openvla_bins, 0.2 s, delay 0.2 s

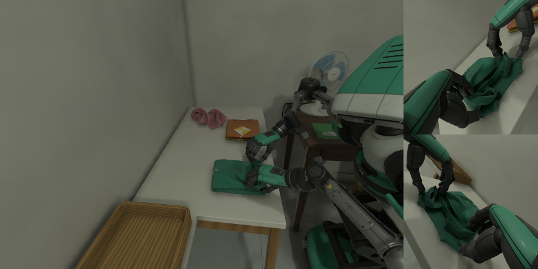R 233 107 839, -30 89 33, -89 -14 -44, 32, tips 15 23 124, 21 71 125, 4 70 125, -13 71 122, -27 73 109. L 206 182 708, -23 69 68, 72 59 -36, 32, tips 15 -23 125, 21 -70 125, 4 -70 125, -13 -71 122, -28 -73 109. Base. Camera 553, -9 -87 -48

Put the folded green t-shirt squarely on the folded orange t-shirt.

130 125 126 134 135 114 107 128 127 128 128 129 128 128 129 128 128 129 128 128 130 128 131 124 126 117 136 116 107 128 130 128 128 126 128 128 126 128 128 127 128 128 127 128 128 128 128
